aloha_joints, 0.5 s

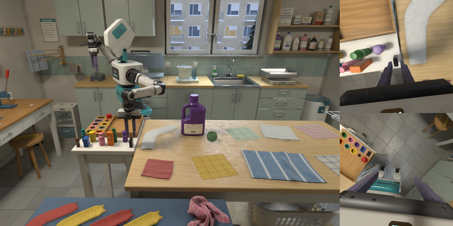R joints 149 27 -100 101 -35 98 -107, 293 -84 386, 0 0 -100, 0 -100 0, 128. L joints 112 104 -105 81 -96 95 -145, 266 681 83, 0 0 -100, -85 52 0, 29. Torso joints 377. Base. Camera 620 1790 681, -46 -81 -37, -87 49 0
[1.947, 1.819, -1.827, 1.408, -1.675, 1.665, -2.522, 0.23, 2.607, 0.467, -1.744, 1.761, -0.611, 1.715, -1.859, 1.00, 0.377, 0.000, 0.000, 0.000]

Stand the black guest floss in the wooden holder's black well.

[1.921, 1.826, -1.870, 1.419, -1.665, 1.591, -2.523, 0.23, 2.607, 0.467, -1.744, 1.760, -0.612, 1.715, -1.860, 1.00, 0.377, 0.000, 0.000, 0.000]
